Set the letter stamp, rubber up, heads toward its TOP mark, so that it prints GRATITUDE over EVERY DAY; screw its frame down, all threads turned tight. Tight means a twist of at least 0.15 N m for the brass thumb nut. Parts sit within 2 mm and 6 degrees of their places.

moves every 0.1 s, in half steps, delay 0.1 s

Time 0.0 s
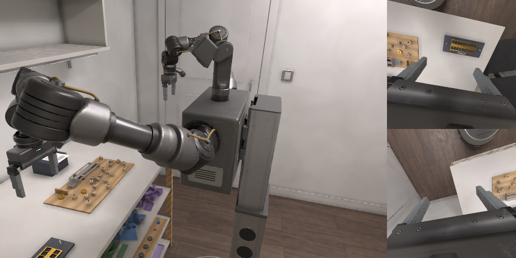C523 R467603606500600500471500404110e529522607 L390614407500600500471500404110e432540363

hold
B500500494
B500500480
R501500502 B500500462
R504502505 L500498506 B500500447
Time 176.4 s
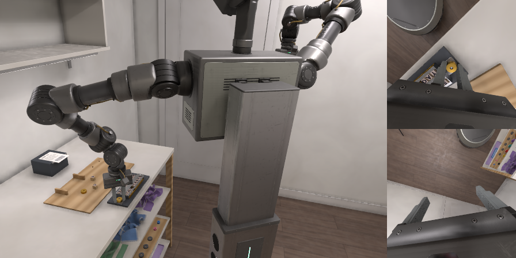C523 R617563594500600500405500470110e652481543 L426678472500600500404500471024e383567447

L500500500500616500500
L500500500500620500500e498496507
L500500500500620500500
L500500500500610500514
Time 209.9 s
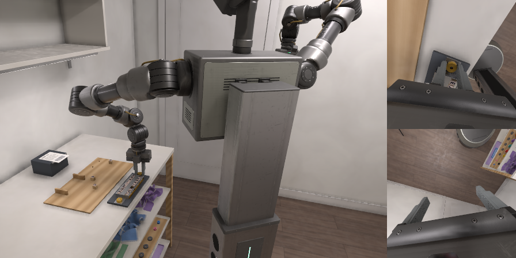C523 R617563594500600500405500470110e652481543 L439678521500600500596500472024e393577494

L500500500500614500500
L500500500500574500500
L500500500500532500500
hold
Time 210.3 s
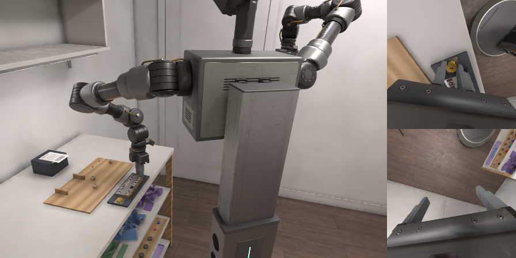C523 R617563594500600500405500470110e652481543 L439678521500600500560500420024e393575496

hold
L500500500500482500515
L500500500500462500505
L500500500500428500500
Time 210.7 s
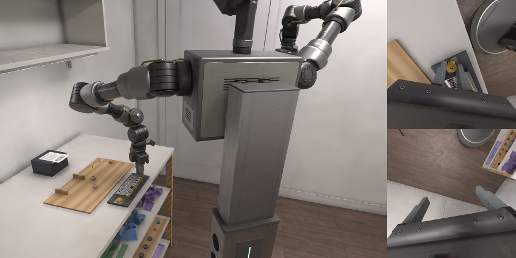C523 R617563594500600500405500470110e652481543 L439678521500600500565500424024e393575496

L500502500500400500500
L499502498500384500500
L500500500500380500500
L500498500500380500500
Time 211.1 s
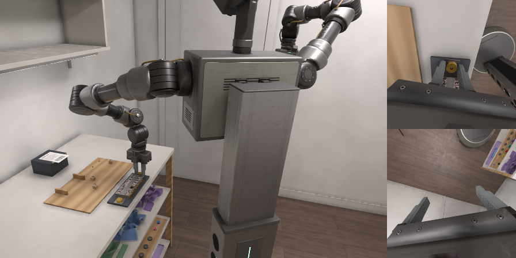C523 R617563594500600500405500470110e652481543 L439678521500600500598500482029e393578493

L500500500500392500486e502506496
L500500500500442500500
L500500500500506500500
L500500500500564500500
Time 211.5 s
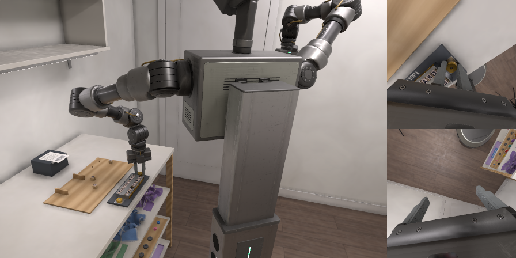C523 R617563594500600500405500470110e653481543 L439678521500600500593500537023e393578493

L500500500500600500500
L500500500500618500500
L500500500500620500500
L500500500500620500500e499484514
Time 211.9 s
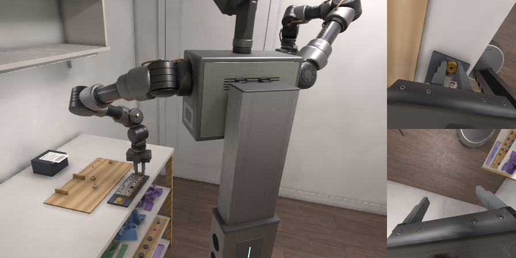C523 R617563594500600500405500470110e653481543 L439678521500600500596500471023e393577494

L500500500500608500515
L500500500500556500506
L500502500500494500500
L500502497500436500500
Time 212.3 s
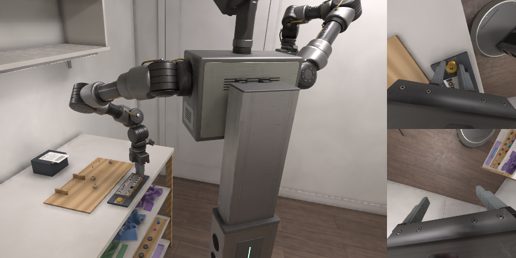C523 R617563594500600500405500470110e652481543 L439678522500600500566500425038e393575496

L500502497500400500500
L500498500500384500500
L500500500500380500500
L498500501500380500500e499506493
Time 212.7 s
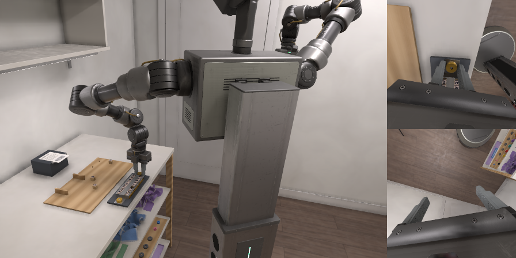C523 R617562594500600500405500470110e652481543 L439678521500600500598500481029e393578493

L500500500500388500486
L500500500500442500500
L502500499500504500500
L500500500500564500500
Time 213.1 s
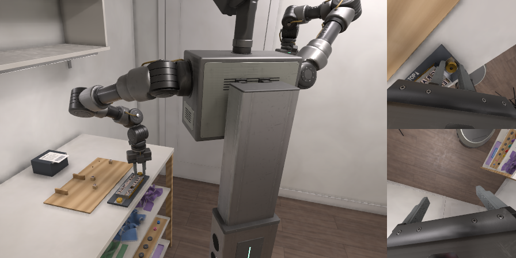C523 R617563594500600500405500470110e652481543 L439678521500600500593500537024e393578493

L500500500500600500500
L500500500500616500500
L500500500500620500500
L500500500500620500500e502486514
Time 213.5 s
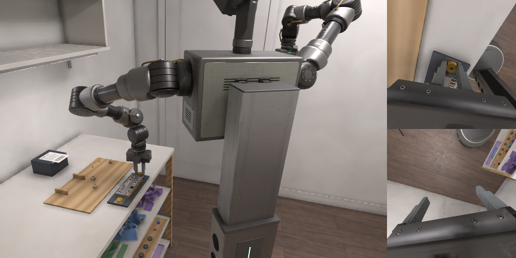C523 R617563594500600500405500470110e652481543 L439678521500600500596500471024e393577494

L500500500500610500514
L500500500500558500505
L500500500500494500500
L500500500500436500500
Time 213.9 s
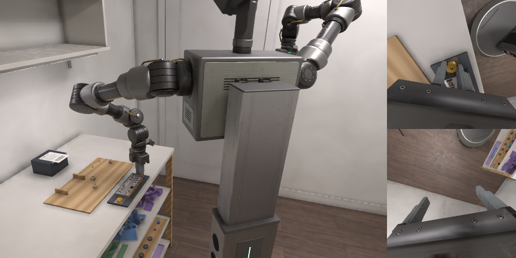C523 R617563594500600500405500470110e653481543 L439678521500600500565500424032e393576496

L499500498500400500500
L500498500500384500500
L500500500500380500500e499508493
L500500500500380500500
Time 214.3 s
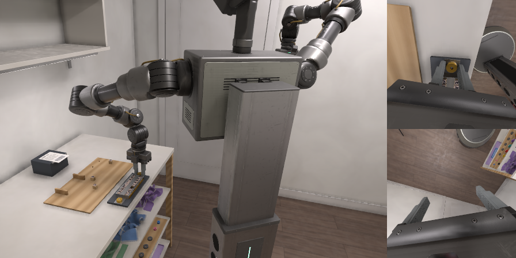C523 R617563594500600500405500470110e653481543 L439678521500600500598500482029e393578493

L500500500500390500486
L500500500500442500500
L500500500500504500500
L500500500500564500500
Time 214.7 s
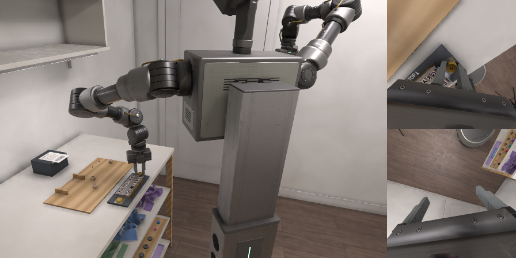C523 R617562594500600500405500470110e652481543 L439678521500600500593500538024e393579492

L500500500500600500500
L500500500500618500500e502486514
L500500500501622502500
L500500500501622502500
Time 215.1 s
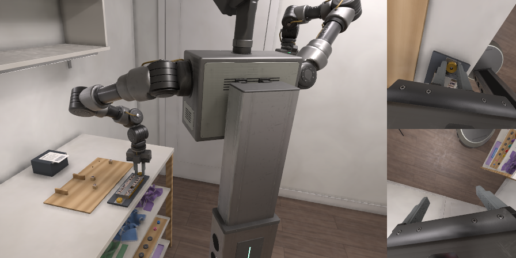C523 R617562594500600500405500470110e653481543 L439678521500600500596500471024e393577494

L500500500500608500514
L500500500500558500506
L500500500500494500500
L500500500500436500500
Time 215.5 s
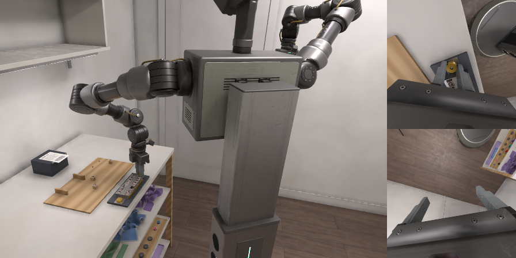C523 R617563594500600500405500470110e653481543 L439678521500600500565500424030e393576495

L499500498500400500500e499504496
L499500498500382500500
L500498500500380500500
L500500500500380500500
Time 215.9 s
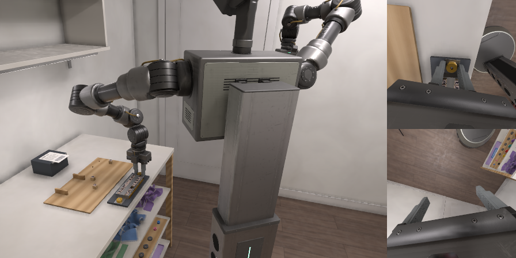C523 R617563594500600500405500470110e652481543 L438678521500600500598500482030e393577494

L500500500500390500485
L500500500500440500500
L500500500500504500500
L500500500498564501500
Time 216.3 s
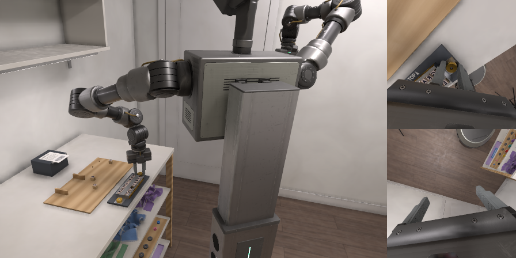C523 R617562594500600500405500470110e652481543 L439678521500600500593500538024e393579492

L500500500498602501500e502488514
L500500500500618500500
L500500500500620500500
L500500500500620500500
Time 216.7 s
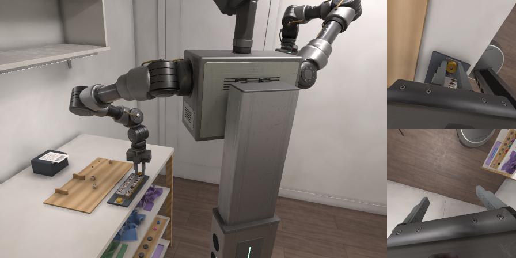C523 R617563594500600500405500470110e653481543 L439678521500600500596500471024e393577494

L499500498500610500515e499488511
L500500500500558500505
L499500498500496500500
L500500500500436500500
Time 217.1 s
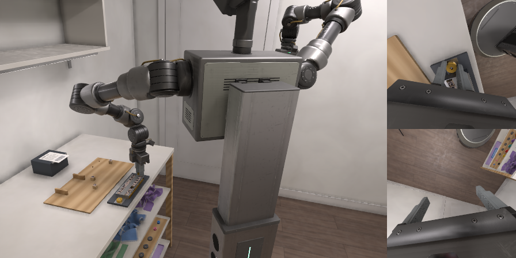C523 R617563594500600500405500470110e652481543 L439678521500600500566500424031e393576496

L499500498500400500500
L500500500500382500500
L500500500500380500500e499508490
L500500500500382500500
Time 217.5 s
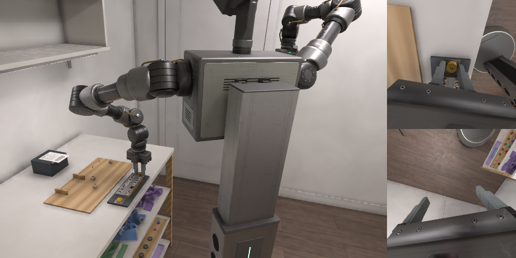C523 R617562594500600500405500470110e652481543 L439678521500600500598500482029e393578493

L500500500500388500486
L500500500500440500500
L500498500500504500500
L500498500500564500500
